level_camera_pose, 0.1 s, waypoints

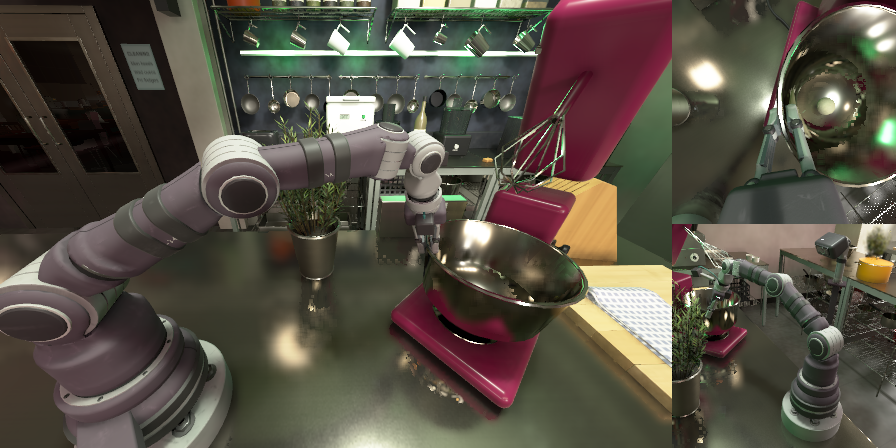R 159 230 316, 34 89 30, 92 -25 -31, 7. Camera 411, 0 51 86, 100 0 0
R540557329534589530592475469007

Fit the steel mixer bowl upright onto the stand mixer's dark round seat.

R540558330535589530591474469000
